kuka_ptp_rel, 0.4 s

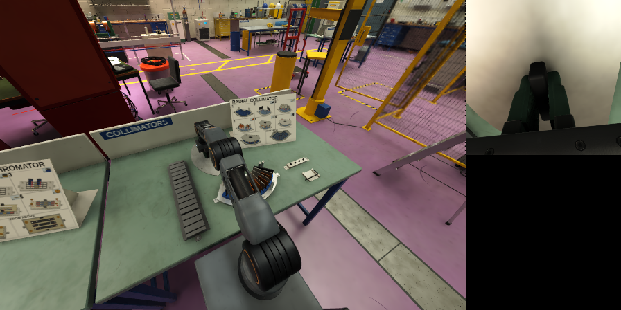R joints 3 65 49 0 66 -1, 680 -29 18, 0 0 -100, -2 -100 0, 14. Torso joints 494. Base. Camera 13 130 675, 63 -32 -71, -45 -89 0

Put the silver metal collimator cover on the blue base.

PTP_REL {A1 -0.36, A2 -2.93, A3 -2.72, A4 0.01, A5 5.78, A6 -3.32}
GRIP(0.4)
